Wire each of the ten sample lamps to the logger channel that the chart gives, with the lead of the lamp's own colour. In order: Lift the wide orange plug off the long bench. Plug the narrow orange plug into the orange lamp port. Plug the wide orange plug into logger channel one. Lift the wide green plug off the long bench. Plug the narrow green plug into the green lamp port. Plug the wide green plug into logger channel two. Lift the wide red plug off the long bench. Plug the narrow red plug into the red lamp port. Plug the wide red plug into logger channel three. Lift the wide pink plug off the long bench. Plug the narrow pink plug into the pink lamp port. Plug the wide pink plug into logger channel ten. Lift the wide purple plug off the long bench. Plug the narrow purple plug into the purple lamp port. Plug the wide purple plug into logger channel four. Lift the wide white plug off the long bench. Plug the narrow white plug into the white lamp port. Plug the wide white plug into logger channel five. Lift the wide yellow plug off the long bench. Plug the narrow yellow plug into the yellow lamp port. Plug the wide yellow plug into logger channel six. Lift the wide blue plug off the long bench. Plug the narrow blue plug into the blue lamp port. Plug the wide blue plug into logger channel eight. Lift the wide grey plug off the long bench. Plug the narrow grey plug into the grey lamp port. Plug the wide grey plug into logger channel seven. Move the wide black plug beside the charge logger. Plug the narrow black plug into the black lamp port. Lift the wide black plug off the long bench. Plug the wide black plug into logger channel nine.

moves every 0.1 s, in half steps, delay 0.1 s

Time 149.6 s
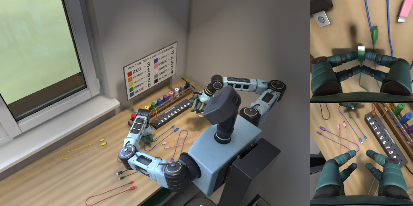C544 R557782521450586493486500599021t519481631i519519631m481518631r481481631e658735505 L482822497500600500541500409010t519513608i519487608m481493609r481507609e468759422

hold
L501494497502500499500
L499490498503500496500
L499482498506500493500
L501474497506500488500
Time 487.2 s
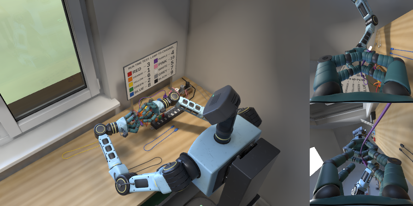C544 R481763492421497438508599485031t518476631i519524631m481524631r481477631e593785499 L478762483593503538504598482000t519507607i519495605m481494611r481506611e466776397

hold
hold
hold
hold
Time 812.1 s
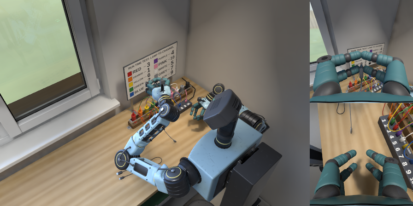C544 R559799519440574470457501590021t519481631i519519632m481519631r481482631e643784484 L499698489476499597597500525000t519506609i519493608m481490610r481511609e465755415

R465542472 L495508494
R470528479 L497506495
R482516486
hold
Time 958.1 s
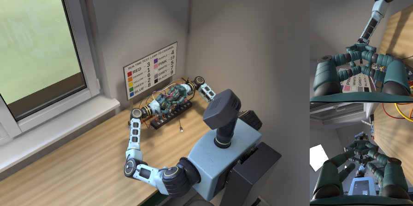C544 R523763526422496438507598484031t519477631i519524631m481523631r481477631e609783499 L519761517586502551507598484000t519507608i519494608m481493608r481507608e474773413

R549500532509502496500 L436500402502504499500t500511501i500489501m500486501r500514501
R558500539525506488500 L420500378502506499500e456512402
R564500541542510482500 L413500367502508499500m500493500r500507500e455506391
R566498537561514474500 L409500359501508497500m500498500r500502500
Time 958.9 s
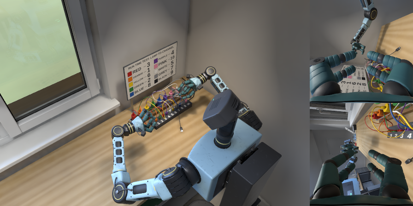C544 R539764537419532451525595521031t519477631i519524631m481523631r481477631e623775505 L496762484588501548508598484020t519518610i519482609m481480609r481520609e463776383

R560502525582520463500 L406498358502510499500m500501500r500499500e485468403
R559504523581520462500 L407498356502510499500m500501500r500499500
R559504521581520462500 L406498358501508497500m500501500e501478422
R558506519580520464500 L410498361501508497500e504480434
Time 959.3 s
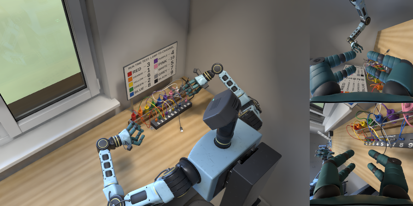C544 R549766542425564482547570554031t519477631i519524631m481523631r481477631e636769504 L481762462590500544507599484020t519518610i519482609m481481609r481519609e460771367

R557506517580518464500e567470473 L416500369501508497500e505480445
R554508516579518465500 L432500393502508499500e501478460
R551510514574518465500 L449500420
R541508512560514472500 L471498452
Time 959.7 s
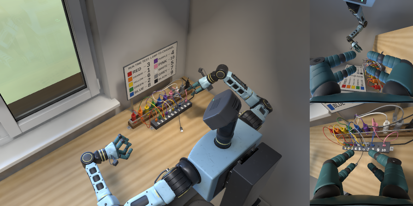C544 R558767546440577521564531570031t519477631i519524631m481523631r481477631e647763500 L467762442591499542508598484020t519518610i519482609m481482609r481518609e461768356

R530506508545510479500 L486498476
R518502505
R510502502513504494500 L498500496500502500500
hold
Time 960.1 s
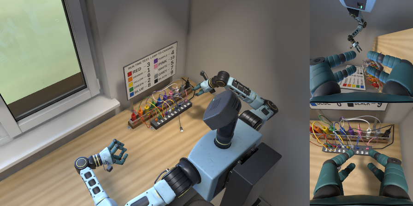C544 R563769549452575546571502571031t519477631i519524631m481523631r481477631e652762496 L463762436591499540508599485020t519518610i519482609m481482609r481518609e461766354

hold
hold
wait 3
R504502500 L503500501
hold
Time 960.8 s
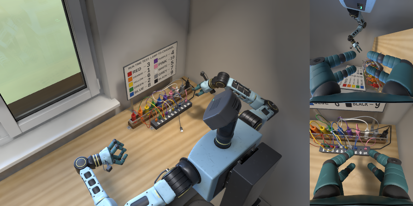C544 R564769549453574548572500570031t519477631i519524631m481523631r481477631e652762496 L463762436592499540507599485020t519518610i519482609m481482609r481518609e460766354

hold
hold
L504498498
hold
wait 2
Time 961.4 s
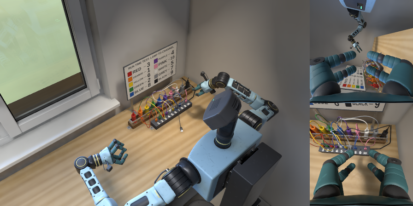C544 R564769549453574548572500570031t519477631i519524631m481523631r481477631e653763496 L463762436592499540507599485020t519518610i519482609m481482609r481518609e460766354

B500500492
B500500477
B500499458
B500499444
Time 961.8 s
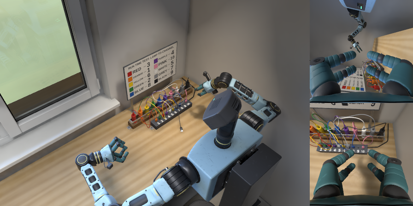C544 R570769549455574550574500567031t519477631i519524631m481523631r481477631e655763494 L464762440593499536507599484020t519518610i519482609m481482609r481518609e459766357

B500499434
B500499431
B500499432
B500499440
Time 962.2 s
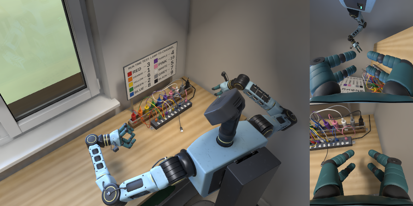C544 R598769548465574557585500552031t519477631i519524631m481523631r481477631e671763478 L475762460598499518504599483020t519518610i519482609m481482609r481518609e454766378

B500499452
B500499469
L499500498 B500500486
hold
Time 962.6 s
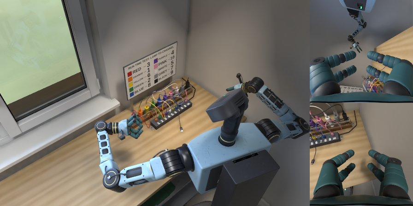C544 R617769544472574561591500541031t519477631i519524631m481523631r481477631e681763464 L483762472600499506502599483020t519518610i519482609m481482609r481518609e453766396

R499498498
hold
hold
hold
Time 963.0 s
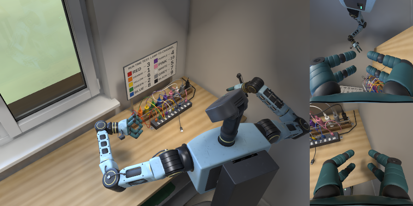C544 R616769544472574561591500541031t519477631i519524631m481523631r481477631e681763463 L483762472600499506502599483020t519518610i519482609m481482609r481518609e452766397

hold
hold
L512506507500500509500
L526514518499500521500
L553530541498500538500
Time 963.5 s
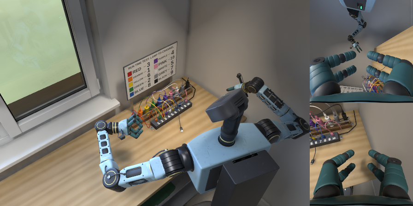C544 R616769544472574561591500541031t519477631i519524631m481523631r481477631e681763464 L483762473600500506501599483020t519518610i519482609m481482609r481518609e452766397

L575546560496500557500
L593556575497500572500
L602564585496500581500
L605566587496500586500
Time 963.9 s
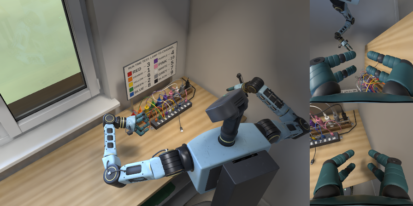C544 R616769544473574561591500541031t519477631i519524631m481523631r481477631e681763464 L493769480597525505476595481020t519518610i519482609m481482609r481518609e453766403

L606566589497500588500
L606564589497498588500
L607564591497498588500
L605564592497498588500
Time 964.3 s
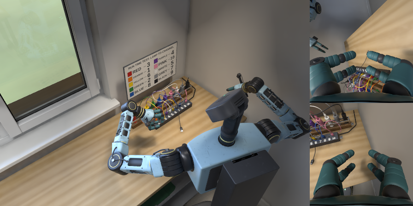C544 R617769544473574561591500541031t519477631i519524631m481523631r481477631e681763464 L509781494576565502437575480020t519518610i519482609m481482609r481518609e456766420

L605564590500500589500
L605564590500500589500e610452647
L601564587499500587500
L587568576500500575500
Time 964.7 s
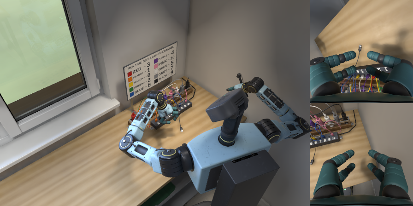C544 R617769544473575561591500541031t519477631i519524631m481523631r481477631e681763464 L525792508540592500410539480020t519518610i519482609m481482609r481518609e469761443

L570576560500500562500
L544584537503498543500
L524590518
L507578506
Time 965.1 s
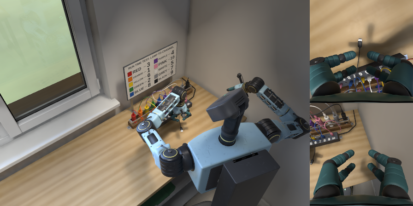C544 R617769544472575561591500541031t519477631i519524631m481523631r481477631e681763463 L537804519505600498402504480020t519518610i519482609m481482609r481518609e489756458

L500560500
L499536498
hold
hold
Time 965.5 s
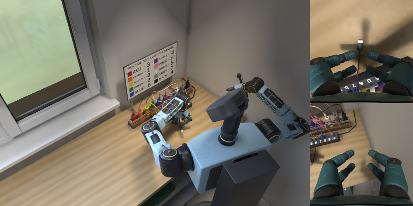C544 R617769544472574561591500541031t519477631i519524631m481523631r481477631e681763463 L538815520500600500402500479020t519518610i519482609m481482609r481518609e493759458

hold
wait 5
L496498497
hold
hold
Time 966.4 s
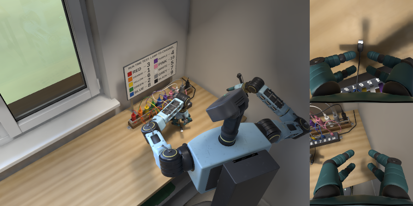C544 R617769544472574561591500541031t519477631i519524631m481523631r481477631e681763463 L538816520500600500402500479020t519518610i519482609m481482609r481518609e493760458

hold
L501508497500502500500
L502520499500504500500
L503536501500508500500
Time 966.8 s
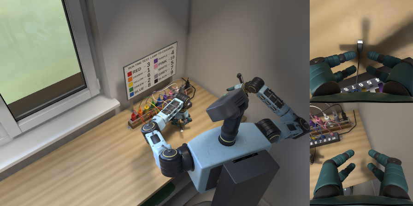C544 R617769544472574561591500541031t519477631i519524631m481523631r481477631e681763463 L538816520500600500402500479020t519518610i519482609m481482609r481518609e493760458

L504548503500508500500
L503548501
L503544501500504500500
L501536497
